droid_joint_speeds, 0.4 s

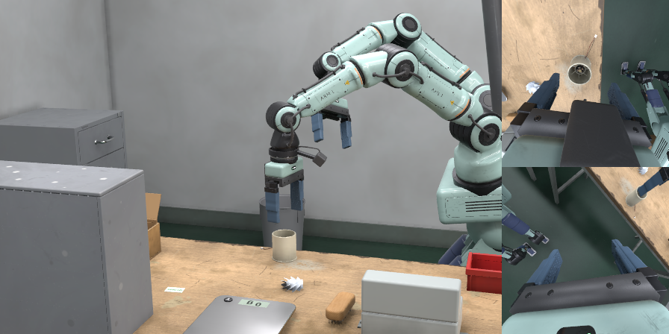R joints -24 40 21 85 -4 54 73, 317 191 207, -19 50 -85, 56 76 32, 94. L joints 36 31 -3 66 -9 65 -52, 346 549 113, -1 0 -100, -25 -97 1, 94. Torso joints 287. Camera -144 2130 652, 33 -91 -25, -94 -33 -3

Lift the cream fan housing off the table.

[0.01, 0.10, 0.04, 0.09, 0.15, -0.31, 0.08, 0.00, 0.03, 0.06, 0.00, -0.06, 0.01, -0.01, -0.04, 0.00, 0.000]
